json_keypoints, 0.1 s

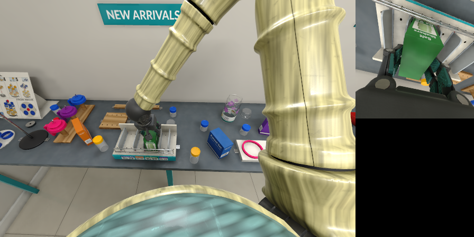R 566 -3 139, 31 -10 -95, 29 96 -1, 62. Base. Camera 127 -21 682, 66 -18 -73, -26 -96 0
{"arm": {"points": [529.2, 8.9, 253.0, 554.0, -42.4, 139.8, 577.9, 35.9, 139.1]}, "base": [0.0, 0.0, 0.000]}

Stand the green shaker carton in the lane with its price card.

{"arm": {"points": [529.3, 8.9, 253.0, 550.4, -55.1, 139.8, 581.8, 48.4, 138.9]}, "base": [0.2, 0.0, 0.000]}
